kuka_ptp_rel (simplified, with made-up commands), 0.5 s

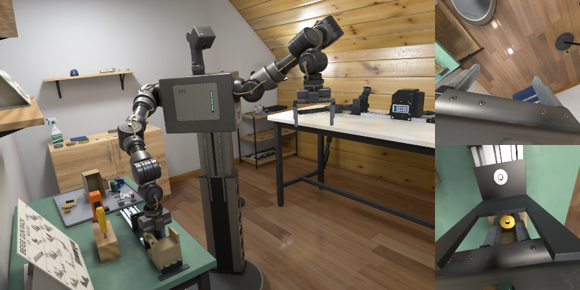R joints 73 -6 -104 39 -69 -2 86, 592 -46 899, 1 0 -100, -79 62 0, 27. L joints -4 123 9 120 -75 30 128, 354 513 1282, 0 0 -100, 0 100 0, 110. Torso joints 900. Base. Camera 1465 471 1527, -92 -27 -27, -25 96 -9

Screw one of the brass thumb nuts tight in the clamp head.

R: PTP_REL {A1 -0.33, A2 0.35, A3 1.43, A4 0.39, A5 -0.59, A6 -1.44, A7 3.89}
R: GRIP(0.0)
L: PTP_REL {A1 0.13, A2 -0.03, A3 -0.03, A4 0.10, A5 -0.05, A6 0.00, A7 0.04}
